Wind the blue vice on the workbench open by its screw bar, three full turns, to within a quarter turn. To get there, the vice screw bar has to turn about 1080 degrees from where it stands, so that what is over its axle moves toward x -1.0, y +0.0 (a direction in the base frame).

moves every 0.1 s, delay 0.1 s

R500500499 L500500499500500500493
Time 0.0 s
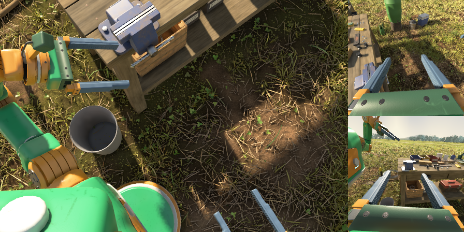C576 R532668245449507586586505551080e531693168 L476647314584550523530494405080e405665296

L505501503500501499500
L512503509500502499487
R499500499 L521508518499503498500
L529515526500504497493
L531521530501504496500
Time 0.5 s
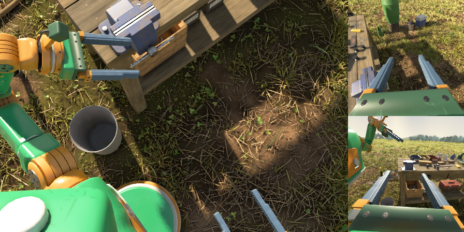C576 R532668245449507586586506551080e531693168 L483650320585548519526492404058e405664297

L531525530501503494493
L529528527502502493500
L528532523503501491493e499501499
L523537518503498489500
L517542514504495489493
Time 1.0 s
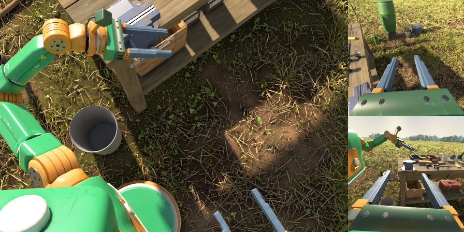C576 R532668246449507586586506551080e530693168 L500666335592537515519492402044e407664298

L510545509505492489500
L504547503506489489493
L502548499506487491500
L503547495505485494493e501501500
L498543495504484497500e502486513
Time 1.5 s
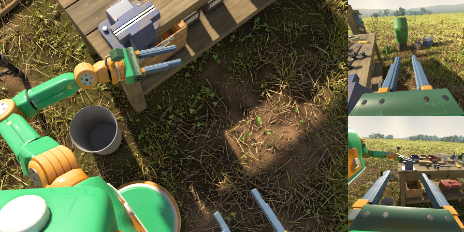C576 R532668246449507586586506551080e531693168 L505692338592517534535498406023e406676290

L488539499505483501492
L485535503505482503500
L488531502504482504494
L492529501503482505500
L497529502503483507491
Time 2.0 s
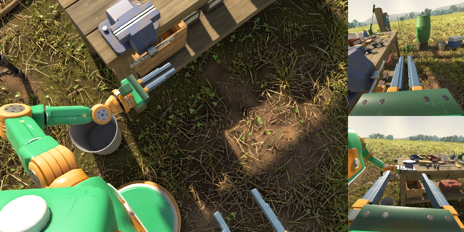C576 R532668246449507586586506551080e531693168 L500711338576513563563507423008e408681290

L499529506503484507500
L498528511504484507500
L496525515505485508500
L495522517505485508500
L494519518505485508500
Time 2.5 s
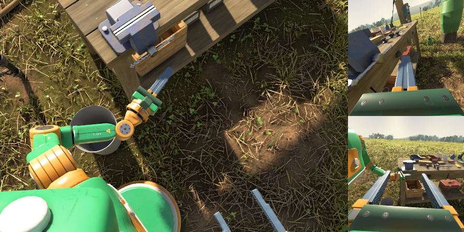C576 R532668245449507586586506551080e531693168 L498726344551514585581523447000e421697281

L493515517505485509500
L493512515504484509500
L494510514503484509500
L495508511501486510500
L496505507500489509500
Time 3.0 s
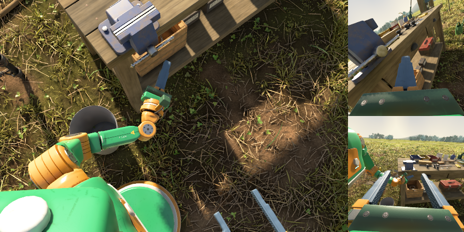C576 R532668245449507586586506551080e531693168 L495733353522512597588540475000e438703278

L497504504500491507500
L497503502500493505500
L498501501499496503500
hold
L499500500500499500500
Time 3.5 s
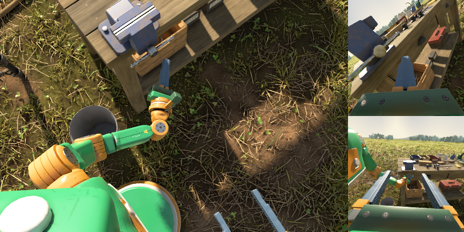C576 R532668245449507586586506551080e531693168 L494735355508514599586549486000e447704277

hold
hold
hold
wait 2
L498499499
hold
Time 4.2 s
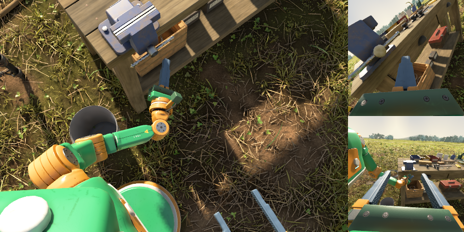C576 R532668245449507586586506551080e531693168 L494735355507514599586549487000e448704277

hold
L499500501
L499499511
L500497523
L501493529500501500500
L502489528
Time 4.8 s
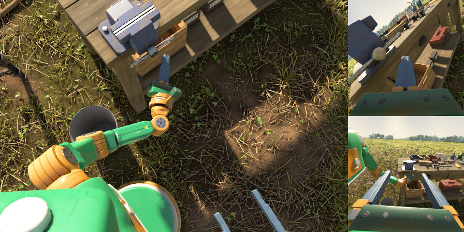C576 R532668245449507586586506551080e531693168 L494734360507514599586549487000e449703280

L505484520
L507479511
L506474503
L503470497
L497461490
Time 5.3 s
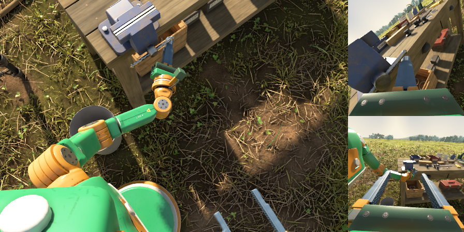C576 R532668246449507586586506551080e530693168 L496725369507515599586549486000e450700285

L489454483
L479458476
L471468473
L464481473
L461493475
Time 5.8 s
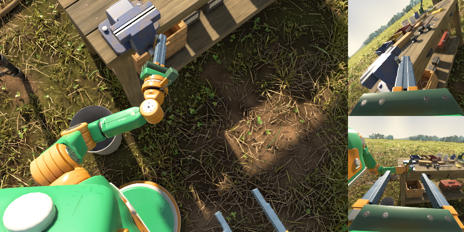C576 R533668246449507586586506551080e530693168 L490706360509515599586549485000e437702282

L461506478501498500500
L463517481
L466526487
L469534491501497500500
L476544498
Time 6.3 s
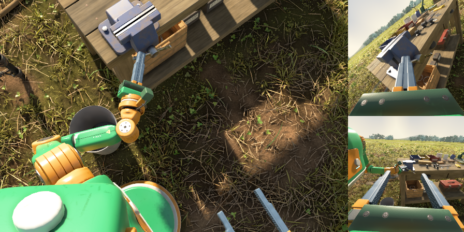C576 R534668245449507586586506551080e530693168 L477711348510514599586549484000e420699273

L491551506
R501501503 L514548515
L527541521
L536528525
L539516527
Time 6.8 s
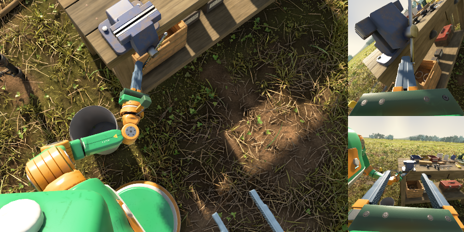C576 R532668245449507586586505551080e531693169 L474733353507512599586549488000e430703274

L540503526499502500500
L538492523
L534481518
L529471513
L522463504
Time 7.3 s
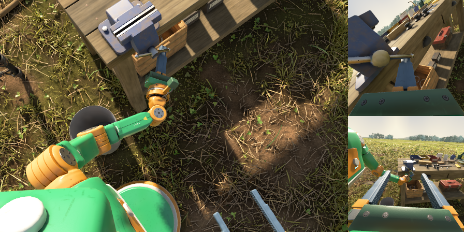C576 R532668245449507586586505551080e531693168 L492733367506513599586550488000e451702282

L513454497
L499452488
L486454480
L474461475501500500500
L465471473
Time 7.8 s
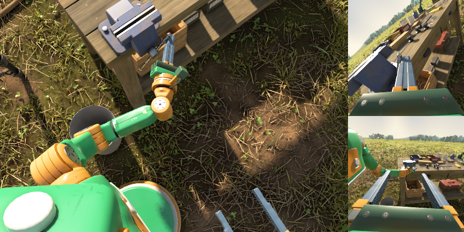C576 R533668246449507586586506551080e531693168 L497712364508515599586549486000e446703281

R497499498 L461483473
L460495476
L462509479501498500500
L464519483
L467528487
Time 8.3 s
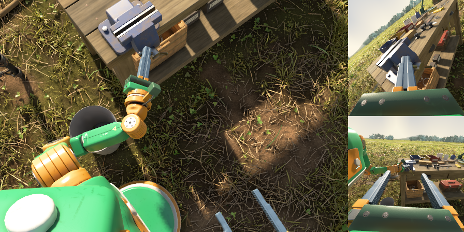C576 R533668246449507586586506551080e530693168 L481707350509515598586549485000e426702273

L470537492
L481545500
L497550509
L518546517
L528539523498499501500
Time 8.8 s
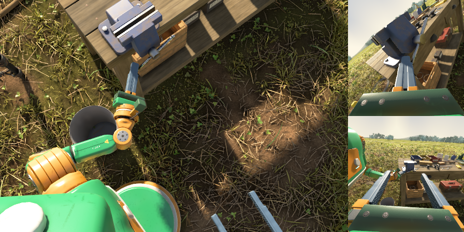C576 R531667244449507586586505551080e530693168 L471726347509512599586549487000e423702268

L536526526
L539513527
L540500526
L538489523499502500500
L533477517
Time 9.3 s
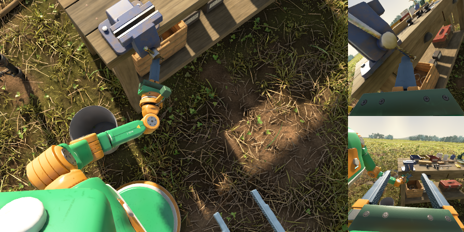C576 R532668245449507586586505551080e531693168 L487737362506513599586550489000e448704278

L527468510
L520460502
L509452495
L495451486
L482454478
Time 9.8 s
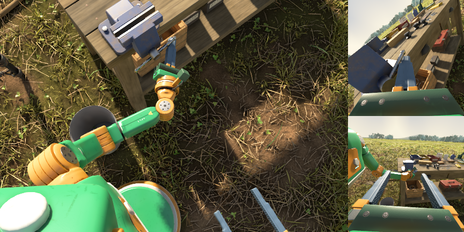C576 R533668246449507586586506551080e531693168 L499720366507515599586549486000e452702280

L472463474501500500500
L465475473e471503483
L461487474e467501480
L459498476
L462512480501498500500
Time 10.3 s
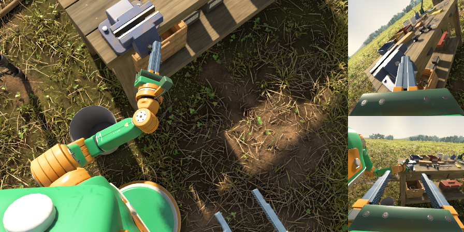C576 R533668245449507586586506551080e530693168 L487704353509515599586549485000e436704272

L464520485
L467530489
L471538494
L484548502
L503550511
